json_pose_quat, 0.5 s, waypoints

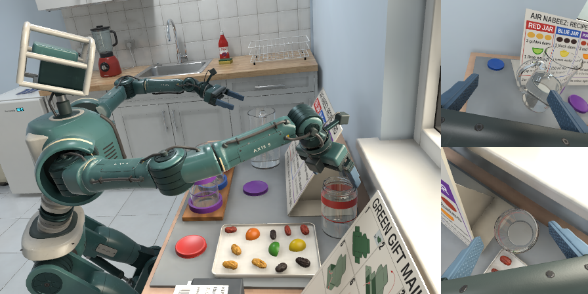R 682 -403 183, 48 23 -85, 44 -90 0, 104. L 619 253 217, 75 -56 -36, -60 -80 0, 110. Base. Camera 265 -1125 637, 17 90 -39, 96 -24 -12
{"right": {"position": [0.682, -0.403, 0.183], "rotation": [0.061, -0.937, -0.215, -0.268], "gripper": 0.104}, "left": {"position": [0.619, 0.253, 0.217], "rotation": [0.181, 0.782, -0.261, 0.537], "gripper": 0.110}, "base": [0.000, 0.000, 0.000]}

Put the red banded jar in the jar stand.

{"right": {"position": [0.706, -0.393, 0.111], "rotation": [0.064, -0.935, -0.219, -0.272]}, "left": {"position": [0.619, 0.253, 0.216]}}
